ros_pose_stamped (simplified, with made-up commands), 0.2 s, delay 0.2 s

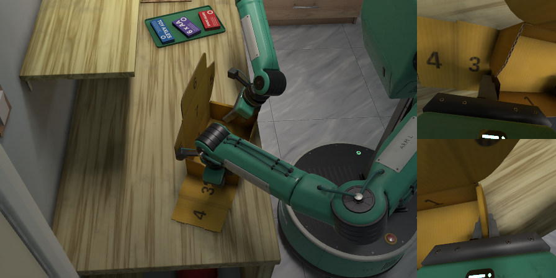R 545 2 26, 50 -20 -84, -38 -93 -1, 9. L 592 238 24, -11 -11 -99, -37 -92 14, 0. Base. Camera 686 908 1048, -6 -63 -78, -100 8 0
right_pose: {position: {x: 0.5447, y: 0.0023, z: 0.0258}, orientation: {x: 0.941, y: -0.185, z: 0.277, w: 0.050}}
right_gripper: {position: 0.0091}
left_pose: {position: {x: 0.5925, y: 0.2383, z: 0.0240}, orientation: {x: 0.978, y: -0.194, z: -0.045, w: 0.064}}
left_gripper: {position: 0.0000}
base: {forward: 0.0000, left: 0.0000, turn_left: 0.000}

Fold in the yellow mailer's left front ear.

right_pose: {position: {x: 0.5460, y: -0.0011, z: 0.0109}, orientation: {x: 0.941, y: -0.185, z: 0.278, w: 0.052}}
right_gripper: {position: 0.0071}
left_pose: {position: {x: 0.5530, y: 0.1987, z: 0.0229}, orientation: {x: 0.978, y: -0.193, z: -0.056, w: 0.062}}
base: {forward: 0.0001, left: 0.0000, turn_left: 0.000}
